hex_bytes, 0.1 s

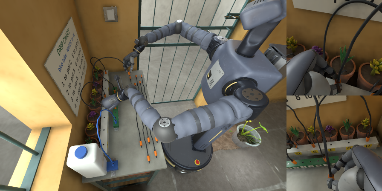R -69 570 726, 7 74 -67, -97 21 14, 1, tips 14 36 124, 16 59 125, 6 45 62, -10 43 55, -22 42 51. L -210 655 501, -45 78 44, 71 2 70, 2, tips 15 -35 125, 16 -58 126, 7 -45 63, -10 -43 55, -22 -42 51. Base. Camera 751, 4 75 66, 100 -6 0

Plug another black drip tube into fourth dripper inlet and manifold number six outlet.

800800800800800800FFF8008008008008008008008008008008008008008008007F47F480D800800800FE8800800800800800800800800800800800800800800800800800800
